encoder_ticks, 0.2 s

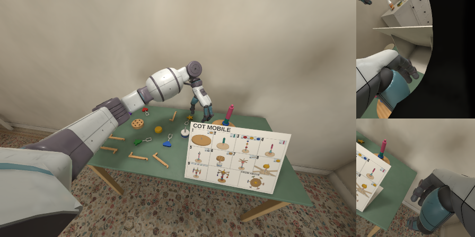R joints 73 84 -28 120 87 -69 12, 617 -409 362, 0 1 -100, 92 39 0, 38, tips 21 29 153, 34 87 154, 9 87 154. L joints 89 39 -50 83 98 -97 -66, 742 204 187, -5 6 -100, 27 96 5, 67, tips 21 -14 153, 34 -101 155, 9 -102 154. Torso joints 408. Base. Head 30 42. Camera 218 42 646, 64 37 -67, 50 -87 0
2883,3001,1724,3416,3033,1260,2188,38,21,29,153,34,87,154,9,87,154,3059,2497,1483,2993,3161,948,1299,67,21,-14,153,34,-101,155,9,-102,154,408,0,0,2048,2390,2527

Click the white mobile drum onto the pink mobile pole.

2883,3000,1724,3416,3033,1258,2188,38,21,29,153,34,87,154,9,87,154,2977,2565,1524,3049,3132,1058,1341,67,21,-14,153,34,-101,155,9,-102,154,408,0,0,2048,2390,2527
